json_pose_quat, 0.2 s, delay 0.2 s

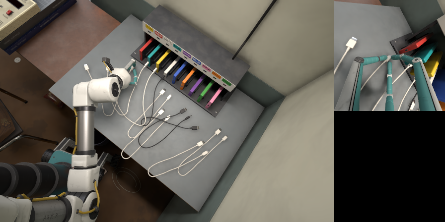R 589 -227 17, 72 3 -70, 23 -96 19, 14, tips 0 -14 199, 11 7 199, -11 7 199. Base. Camera 180 -464 841, 32 3 -95, 33 -94 8
{"arm": {"position": [0.589, -0.227, 0.017], "rotation": [0.044, 0.910, 0.142, 0.387], "gripper": 0.014, "thumb": [0.000, -0.014, 0.199], "index": [0.011, 0.007, 0.199], "middle": [-0.011, 0.007, 0.199]}, "base": [0.000, 0.000, 0.000]}

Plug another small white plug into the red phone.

{"arm": {"position": [0.589, -0.223, 0.015], "rotation": [0.124, 0.894, 0.167, 0.398], "gripper": 0.016, "thumb": [0.000, -0.016, 0.200], "middle": [-0.011, 0.006, 0.200]}}
